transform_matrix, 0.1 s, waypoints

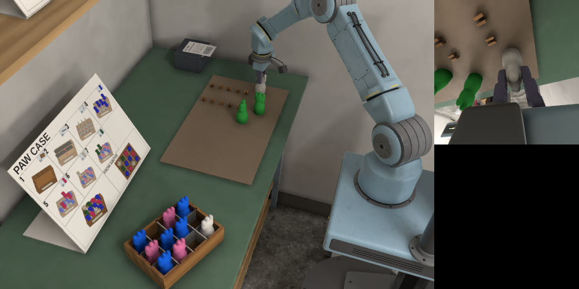R 527 -377 874, 0 -1 -100, -15 -99 1, 23. Base. Camera 202 998 1866, 24 -69 -68, -94 -34 1
matrix: 0.989 -0.150 -0.001 0.527 -0.150 -0.989 -0.007 -0.377 0.000 0.007 -1.000 0.874; gripper: 0.023
base: 0.000 0.000 0.000

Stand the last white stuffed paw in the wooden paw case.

matrix: 0.990 -0.141 -0.005 0.527 -0.141 -0.990 0.001 -0.377 -0.005 -0.001 -1.000 0.877; gripper: 0.020
base: 0.000 0.001 0.000
